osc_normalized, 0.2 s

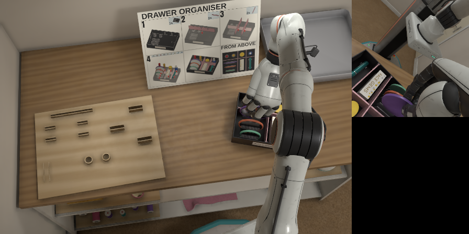R 508 -231 133, 13 17 -98, -86 51 -2, 3, tips 21 56 176, 30 80 177, 6 79 176, -14 57 94, -30 56 85. Base. Camera 55 246 1391, 38 -15 -91, -39 -92 -1

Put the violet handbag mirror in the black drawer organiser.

[0.012, -0.001, -0.030, -0.020, 0.026, 0.000, 0.99, 0.000, 0.000, 0.000, 0.000, 0.000, 0.000, 0.000, 0.000, 0.000, 0.000, 0.000, 0.000, 0.000, 0.000, 0.000, 0.000, 0.000, 0.000]
